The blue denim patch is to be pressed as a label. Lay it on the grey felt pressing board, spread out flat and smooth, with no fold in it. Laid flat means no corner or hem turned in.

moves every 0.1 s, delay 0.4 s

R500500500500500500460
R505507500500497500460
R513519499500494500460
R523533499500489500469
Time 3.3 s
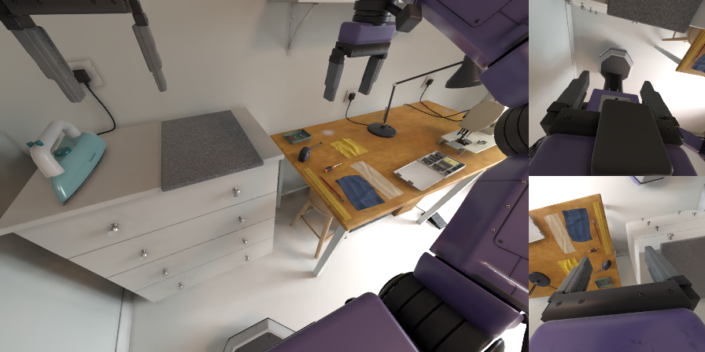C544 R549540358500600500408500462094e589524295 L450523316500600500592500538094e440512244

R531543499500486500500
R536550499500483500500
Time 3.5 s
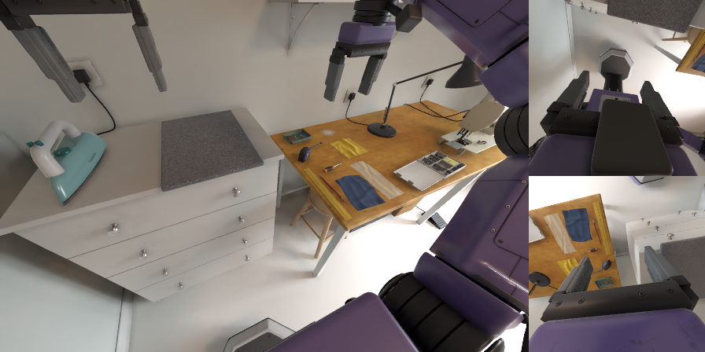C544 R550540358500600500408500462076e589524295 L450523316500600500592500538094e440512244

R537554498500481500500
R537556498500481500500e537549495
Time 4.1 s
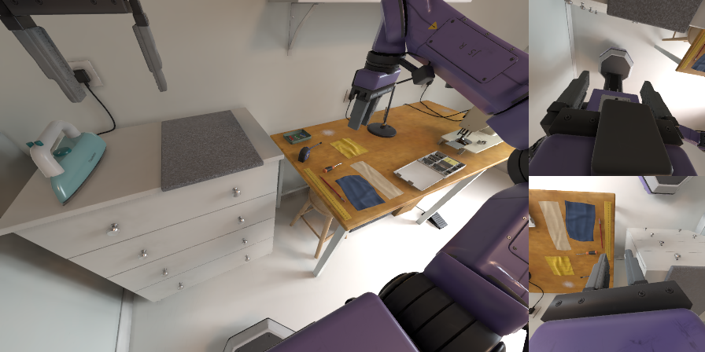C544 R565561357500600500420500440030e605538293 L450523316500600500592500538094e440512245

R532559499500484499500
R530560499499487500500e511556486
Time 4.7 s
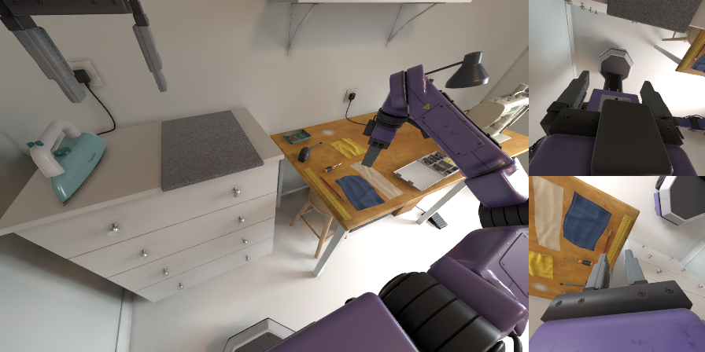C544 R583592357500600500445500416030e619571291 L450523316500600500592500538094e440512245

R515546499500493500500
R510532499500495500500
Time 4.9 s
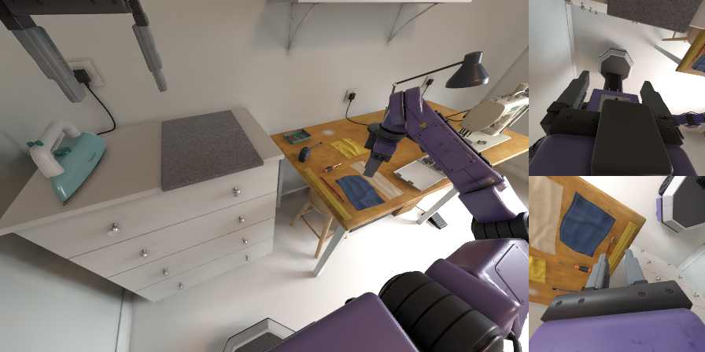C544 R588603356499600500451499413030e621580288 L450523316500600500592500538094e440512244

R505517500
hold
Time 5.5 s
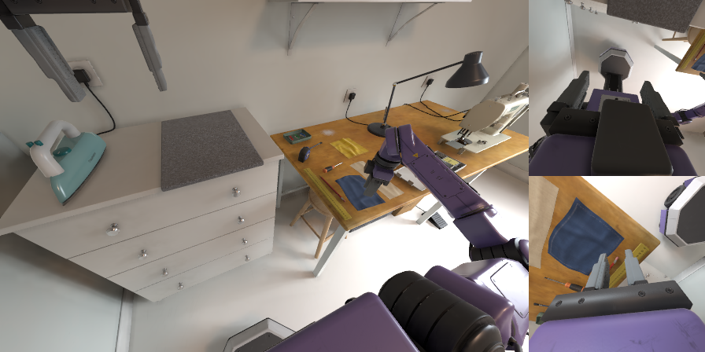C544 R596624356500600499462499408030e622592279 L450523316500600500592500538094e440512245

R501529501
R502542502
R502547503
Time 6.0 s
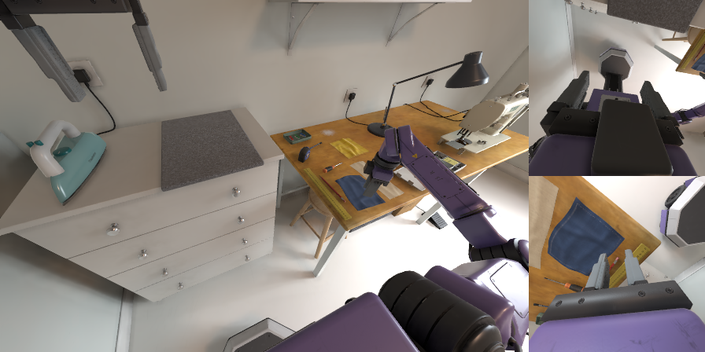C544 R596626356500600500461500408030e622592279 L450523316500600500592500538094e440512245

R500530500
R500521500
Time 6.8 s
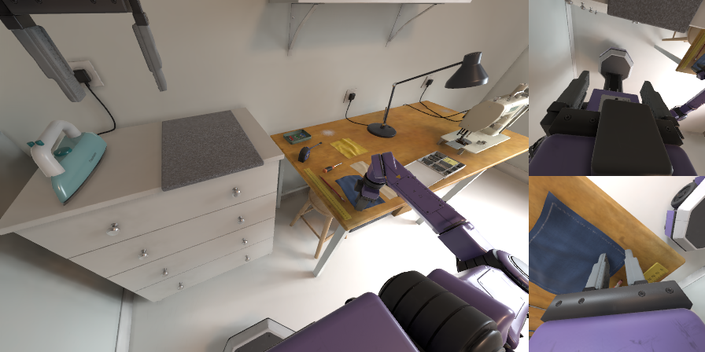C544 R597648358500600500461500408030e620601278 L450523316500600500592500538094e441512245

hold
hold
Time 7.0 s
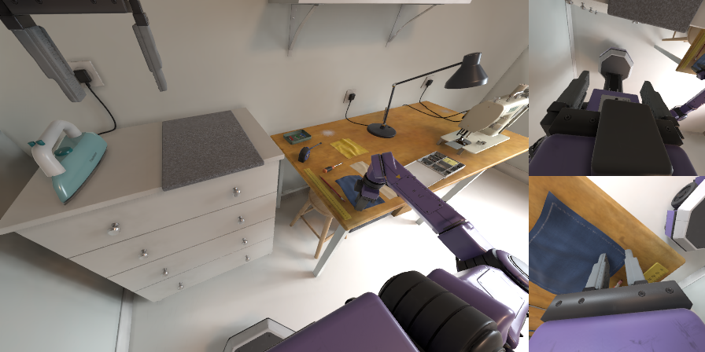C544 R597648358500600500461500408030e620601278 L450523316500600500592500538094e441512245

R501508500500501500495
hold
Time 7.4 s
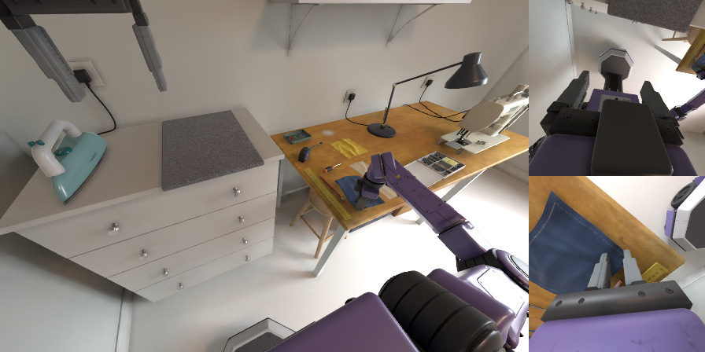C544 R597648358500600500462500408026e620601278 L450523316500600500592500538094e441512245

R501508501500500500495
hold
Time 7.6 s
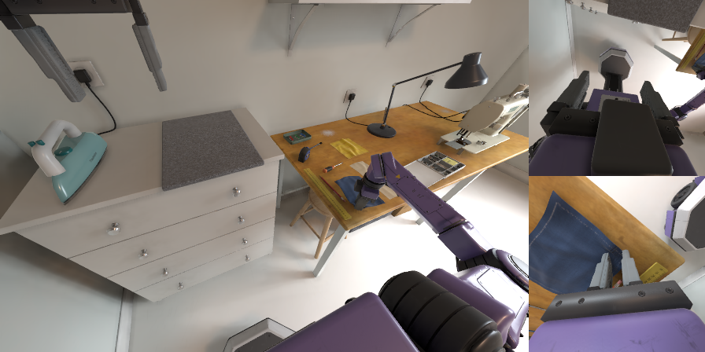C544 R597648358500600500461500408021e620601278 L450523316500600500592500538094e441512245

R501508501500500500496
hold
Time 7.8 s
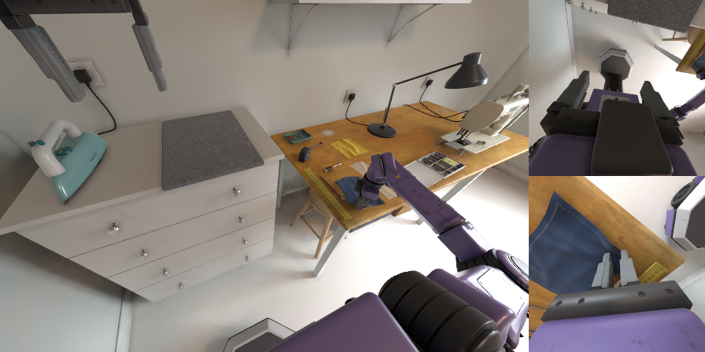C544 R597648357500600500461500408017e621601278 L450523316500600500592500538094e441512245

R501508501500500500497
hold
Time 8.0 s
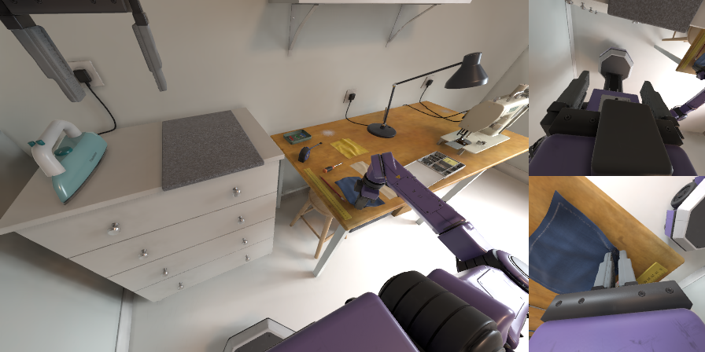C544 R597648357500600500461500408013e621601278 L450523316500600500592500538094e441512245

R501508501500500500497
hold
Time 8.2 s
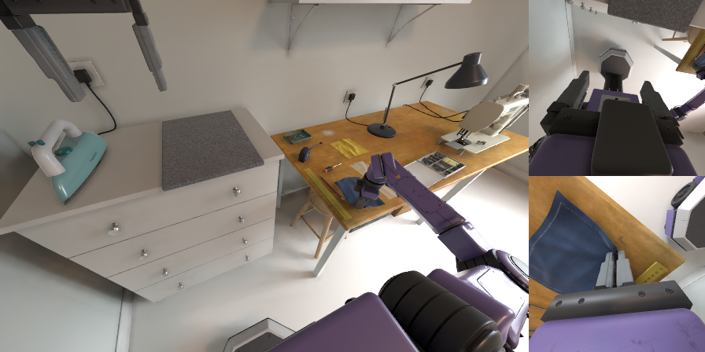C544 R597648358500600500461500408008e621601278 L450523316500600500592500538094e441512245

hold
R501508500499500500504
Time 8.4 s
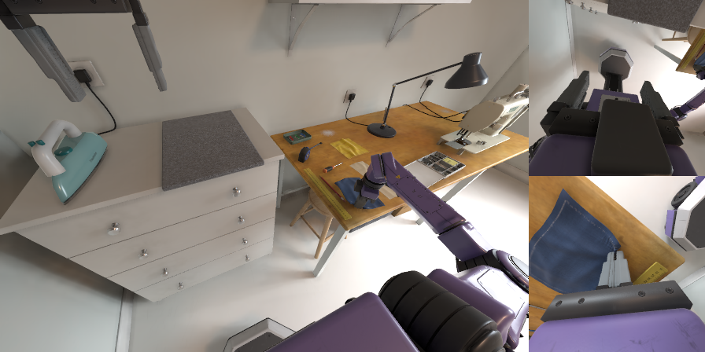C544 R596648358500600500461500408003e621601278 L450523316500600500592500538094e441512245

hold
hold
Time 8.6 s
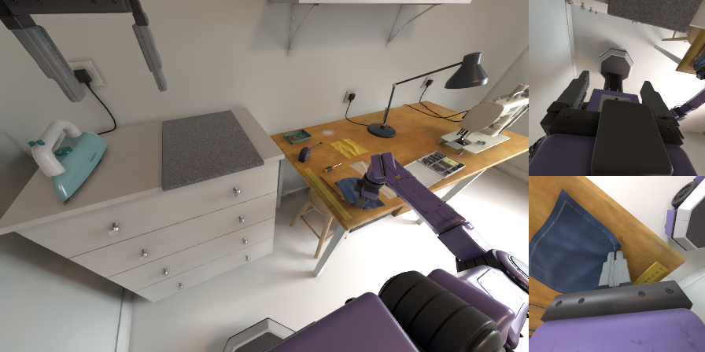C544 R596648358500600500461500408002e620601278 L450523316500600500592500538094e441512245

hold
hold
R502497500
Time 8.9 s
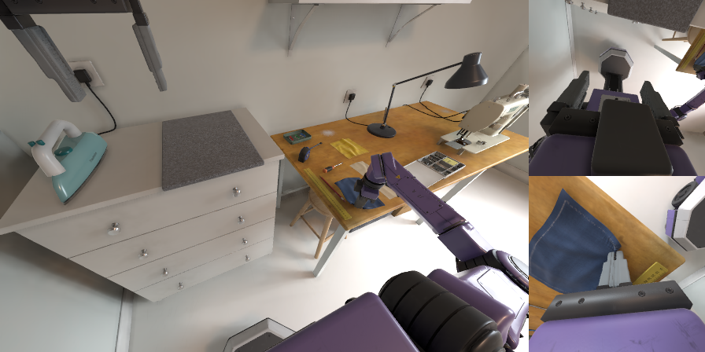C544 R596648358500600500461500408003e620601278 L450523316500600500592500538094e441512245

R502484500
R501466501
R500450500
R499439499
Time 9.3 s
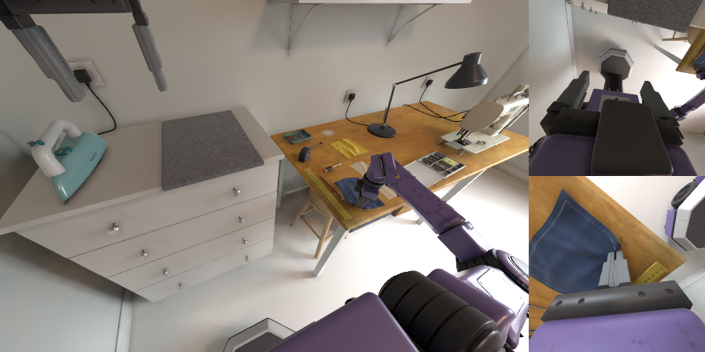C544 R596648358500600500461500408003e620601278 L450523316500600500592500538094e441512245

R499434500
R497433501
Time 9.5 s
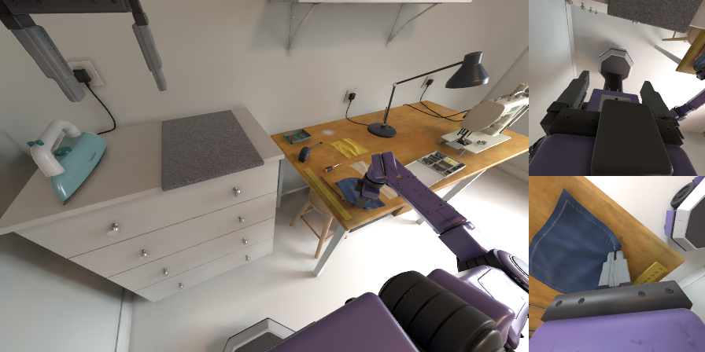C544 R597647357500600500461500408003e620600277 L450523316500600500592500538094e440512245

R494433501
R487434501501499500500
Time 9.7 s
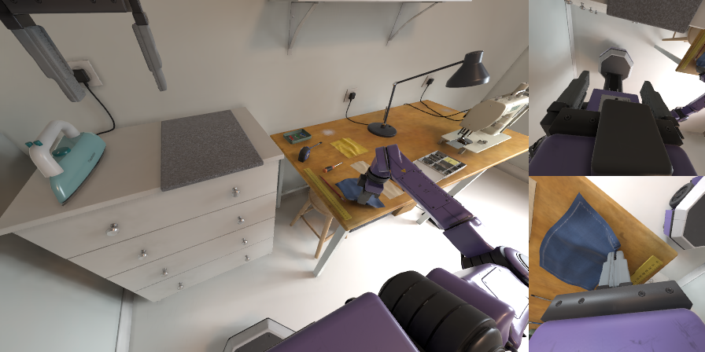C544 R597639357500600500461500408003e621597278 L450523316500600500592500538094e440512244

R480436502502497500500
R471439504505492500500
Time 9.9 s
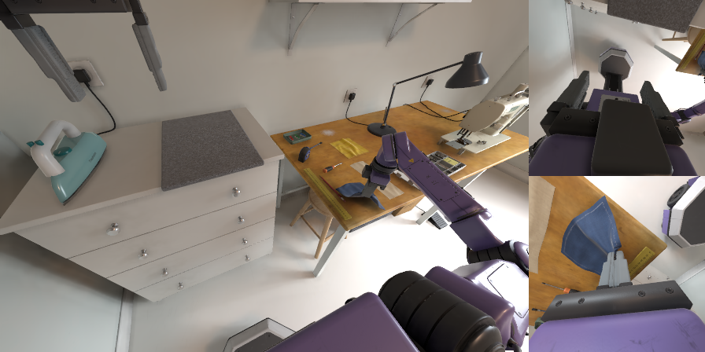C544 R597627357500600500461500408003e622592280 L450523316500600500592500538094e441512245

R463443506508488500500
R456449508510485500500
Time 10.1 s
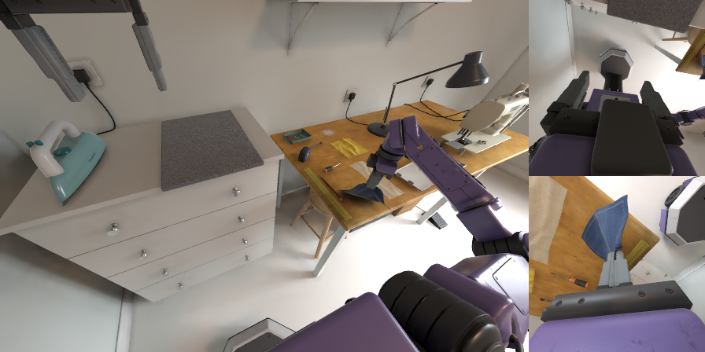C544 R596616357500600500461500408003e622587282 L450523316500600500592500538094e440512245

R451454508511485500500
R448456508511485500500
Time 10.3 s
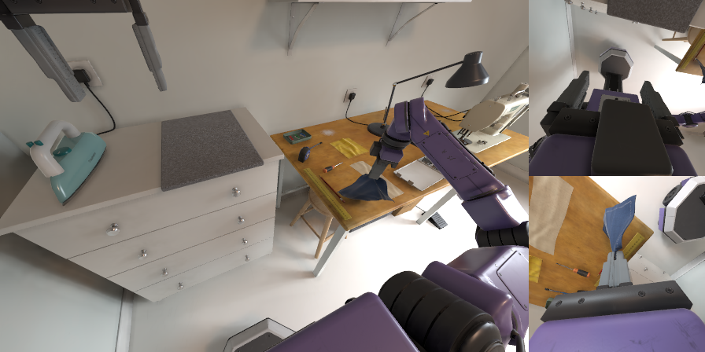C544 R593604358500600501462501407003e622581285 L450523316500600500592500538094e440512245

R446458508511485500500
R446458509511484500500
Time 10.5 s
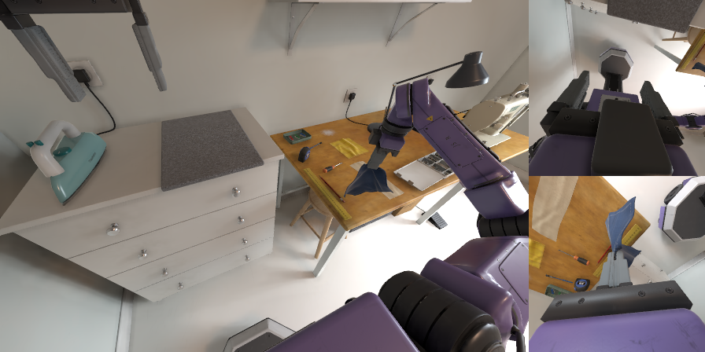C544 R587594359500600505468505405003e620576288 L450523316500600500592500538094e440512245

R445458509511484500500
R445458509511485501500
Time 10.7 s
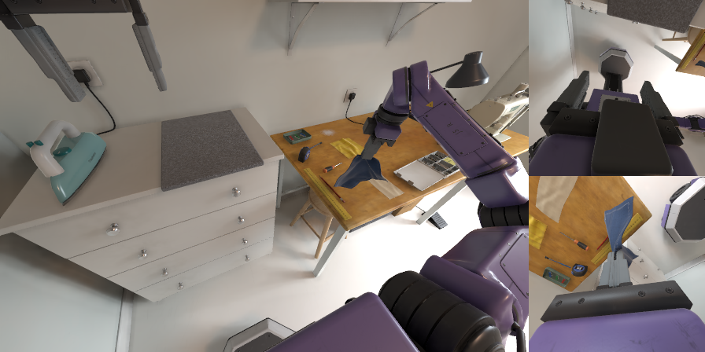C544 R578585360500599511478511403002e618570291 L450523316500600500592500538094e440512245

R445459509511485501500
R444459509511485501500
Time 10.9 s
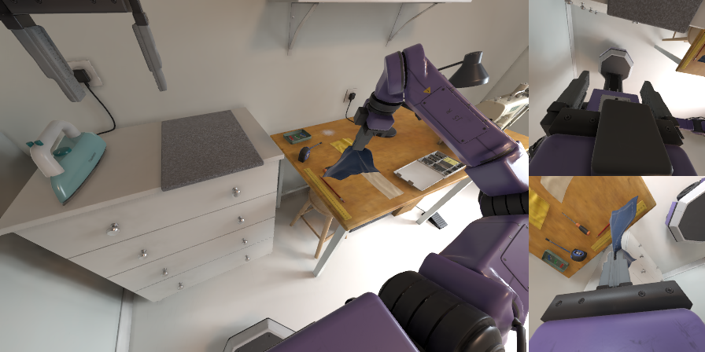C544 R569577362499598518486518402002e616563294 L450523316500600500592500538094e441512245

R444460509511484500500
R441463510511484500500
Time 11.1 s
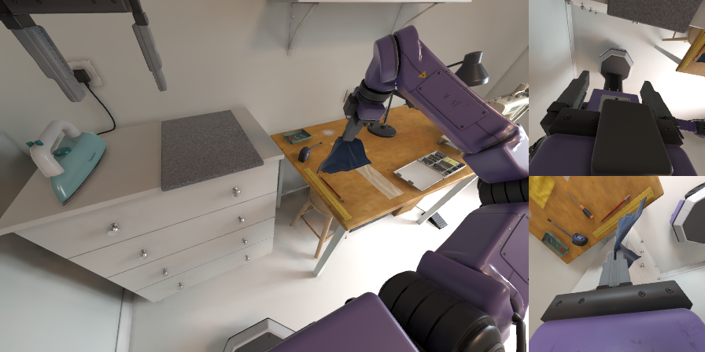C544 R560570363497597524496524403002e612557297 L450523316500600500592500538094e441512245

R439467511512484501500
R437474512512484503500
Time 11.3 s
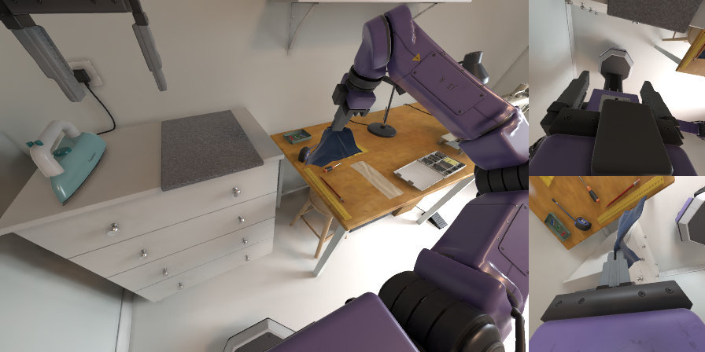C544 R550562365495595530505530405002e608551300 L450523316500600500592500538094e441512245

R437480512511483506500
R437487512510482509500
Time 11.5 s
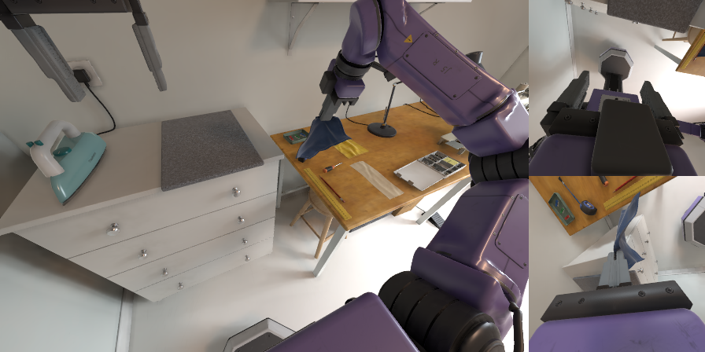C544 R540555366492593535514536408002e602545303 L450523316500600500592500538094e440512245

R436492513510481510500
R435497514510481511500
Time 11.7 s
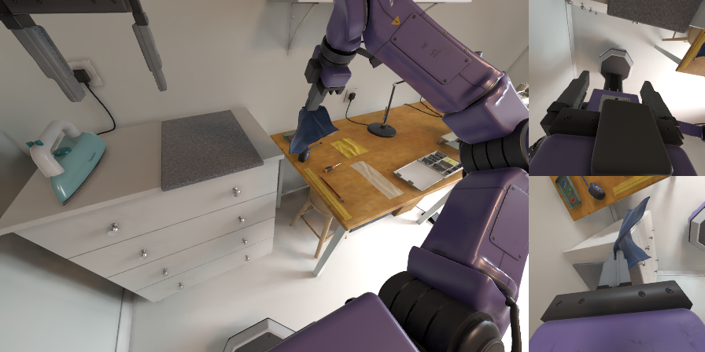C544 R529549368488591540523542412002e596541305 L450523316500600500592500538094e441512245

R433500514510481511500
R433501514509482511500
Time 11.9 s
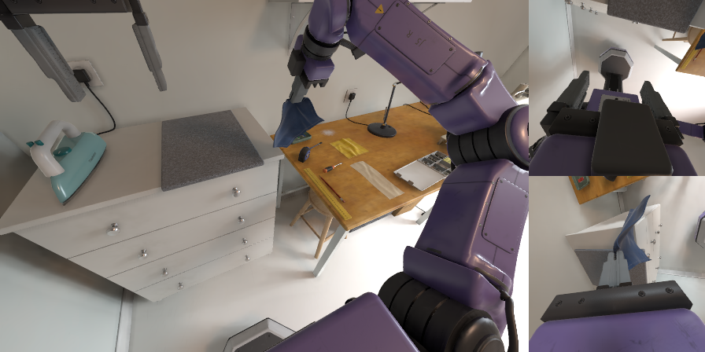C544 R518545370482588545530548418002e591538308 L450523316500600500592500538094e441512245

R433502514509482511500
R433502514510482511500
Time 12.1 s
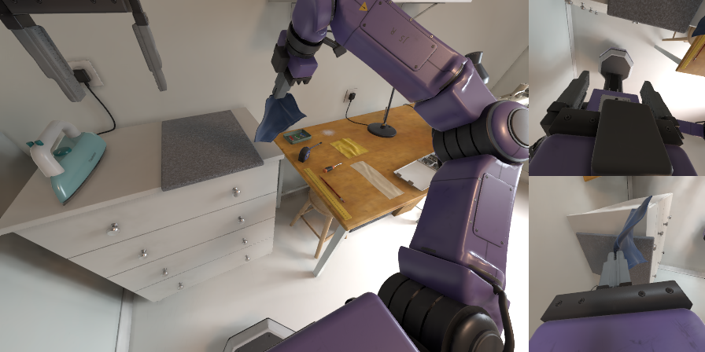C544 R507543372472584547537554424002e586539311 L450523316500600500592500538094e441512245

R434502513510482511500
R434501513510482511500
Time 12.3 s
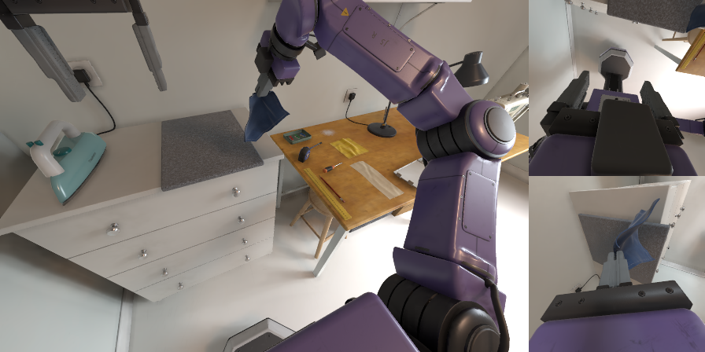C544 R495543375462579548542561432002e581540314 L450523316500600500592500538094e441512245

R434501513510482511500
R434502513510482511500
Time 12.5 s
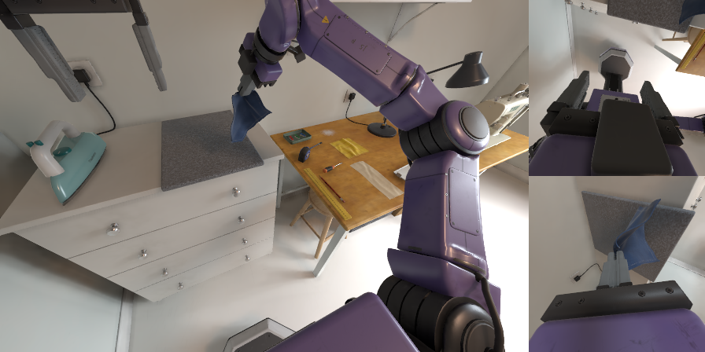C544 R483543377452574547545566440002e576541317 L450523316500600500592500538094e441512245

R434502513510482511500
R436502512510482511500
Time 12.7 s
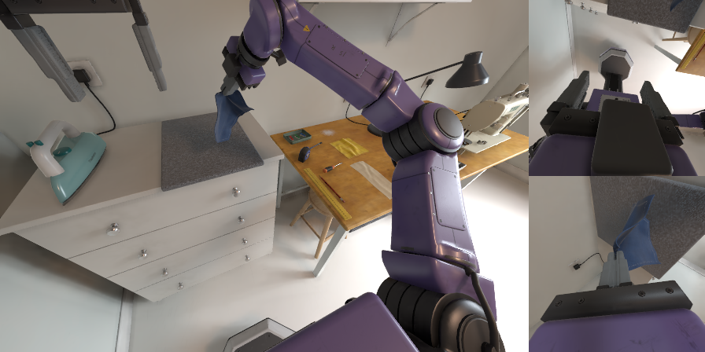C544 R471544379443569545547572449002e570544320 L450523316500600500592500538094e441512245

R438501512509483511500
R445501511508485510500
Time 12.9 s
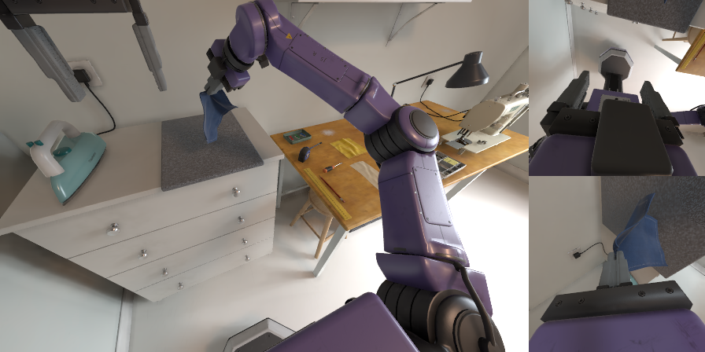C544 R459544381434562541547578459002e562546323 L450523316500600500592500538094e441512245

R454502510507487508500
R471502507505492506500
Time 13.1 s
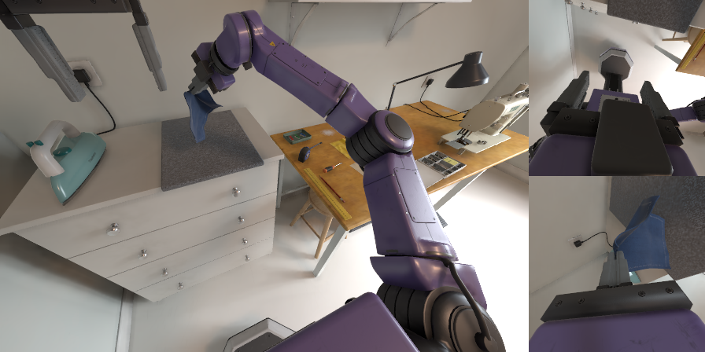C544 R447544383426556537547583468002e554549324 L450523316500600500592500538094e441512245

R487502504503497503500
hold
